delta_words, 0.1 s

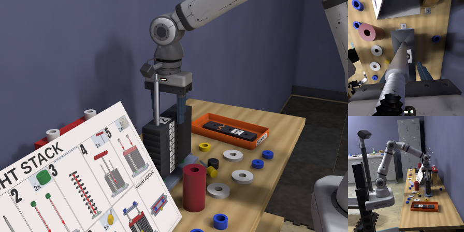R -16 383 909, 0 100 0, -89 0 45, 59. Camera 1378, 0 39 92, 100 0 0

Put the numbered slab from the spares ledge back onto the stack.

R right 0 tipaway 0 open 9
